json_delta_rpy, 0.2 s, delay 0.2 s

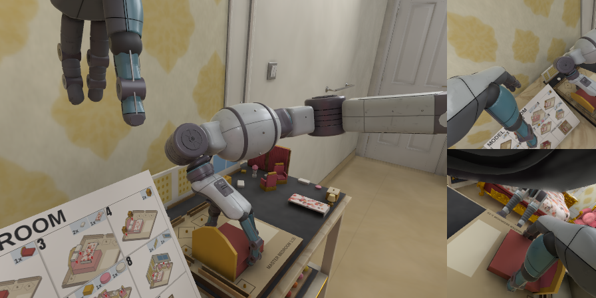R 522 179 862, -1 -4 -100, -98 -20 1, 112, tips 22 -7 153, 30 126 155, 6 124 155. L 464 452 1228, 0 0 -100, -100 0 0, 119, tips 22 14 152, 30 -130 154, 6 -130 154. Base. Camera 130 564 1287, 70 -63 -34, -65 -76 5

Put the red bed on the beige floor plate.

{"right": {"grip": 0.96, "thumb": {"thumb_x": -0.1, "thumb_y": -1.0, "thumb_z": 0.4}, "index": {"index_x": -0.1, "index_y": 1.1, "index_z": -0.2}, "middle": {"middle_x": 0.0, "middle_y": 1.1, "middle_z": 0.4}}}
